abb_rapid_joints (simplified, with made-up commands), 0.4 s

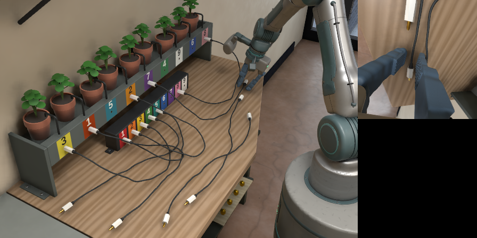R joints 45 31 107 23 32 27, 474 -372 21, 29 0 -96, 96 -1 29, 23. Torso joints 60. Base. Camera -9 1009 886, 39 -71 -58, -87 -49 1
MoveAbsJ [45.0,31.3,106.7,22.5,32.0,27.4], v10, fine, tool0;
g_MoveTo 23.0;
Set_torso [60.2];
Set_base [0.0,0.0,0.0];

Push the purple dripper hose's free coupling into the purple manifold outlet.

MoveAbsJ [44.3,31.9,105.5,22.3,32.3,28.3], v30, fine, tool0;
Set_base [-0.1,0.0,0.0];
